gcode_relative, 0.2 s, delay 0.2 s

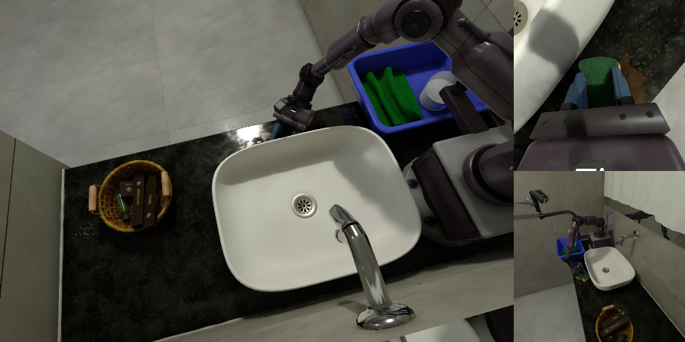R 360 -267 830, 53 52 -67, 71 -71 1, 39. Camera 491 63 1497, -5 -35 -93, -97 24 -4

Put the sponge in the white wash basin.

G91 G1 X23.8 Y-14.3 Z0.4 A0.0 B0.0 C0.0 S36.7
